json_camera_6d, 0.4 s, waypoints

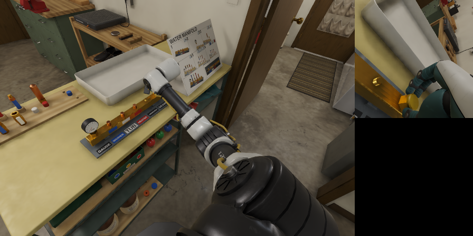R -107 -136 837, 7 43 90, -76 -56 33, 22, tips 14 27 124, 24 62 125, 6 65 126, -10 43 56, -22 42 51. Base. Head -50 44. Camera 605, 5 -69 -73
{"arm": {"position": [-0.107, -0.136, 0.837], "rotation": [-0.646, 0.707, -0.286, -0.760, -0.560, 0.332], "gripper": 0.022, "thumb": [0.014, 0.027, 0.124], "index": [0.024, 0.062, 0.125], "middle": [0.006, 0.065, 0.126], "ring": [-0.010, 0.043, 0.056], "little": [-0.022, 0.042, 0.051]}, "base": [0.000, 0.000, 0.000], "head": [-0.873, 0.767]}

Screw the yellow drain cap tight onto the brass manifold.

{"arm": {"position": [-0.108, -0.135, 0.839], "rotation": [-0.779, 0.597, -0.192, -0.611, -0.654, 0.447], "gripper": 0.007, "thumb": [0.015, 0.041, 0.120], "index": [0.023, 0.057, 0.124], "middle": [0.006, 0.057, 0.123], "ring": [-0.010, 0.042, 0.056], "little": [-0.021, 0.041, 0.052]}, "base": [0.000, 0.000, 0.000], "head": [-0.872, 0.767]}
